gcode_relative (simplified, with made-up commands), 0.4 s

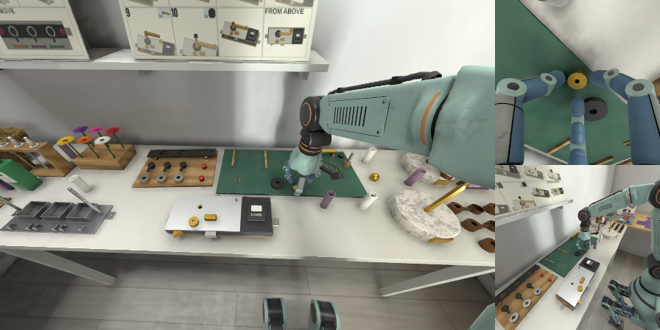R 445 65 39, -1 -1 -100, -27 96 0, 35, tips 0 -26 146, 22 13 147, -22 13 146. Base. Head 3 45. Camera 104 214 468, 70 3 -71, 5 -100 0

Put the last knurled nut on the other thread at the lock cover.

G91 G1 X-1.0 Y-0.1 Z-13.7 A0.0 B0.0 C0.0 S35.1
